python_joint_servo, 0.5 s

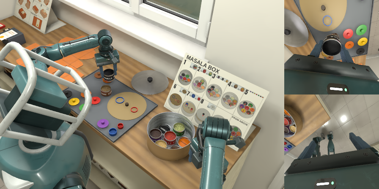R joints 115 49 -92 98 -71 105 -129, 442 -237 290, 0 0 -100, 0 -100 0, 110. L joints 75 82 -65 96 89 -100 -85, 402 489 161, 0 0 -100, -99 13 0, 55. Torso joints 398. Base. Camera 86 -553 1035, 31 65 -69, 90 -43 0
right.servo_j([2.012, 0.860, -1.601, 1.716, -1.235, 1.826, -2.245])
right.gripper.move(0.110)
left.servo_j([1.301, 1.438, -1.127, 1.670, 1.548, -1.747, -1.485])
left.gripper.move(0.055)
torso.move(0.398)
base.move(0.000, 0.000, 0.000)

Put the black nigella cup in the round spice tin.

right.servo_j([2.011, 0.860, -1.599, 1.715, -1.235, 1.827, -2.246])
left.servo_j([1.350, 1.169, -1.157, 1.721, 1.511, -1.787, -1.180])
left.gripper.move(0.049)
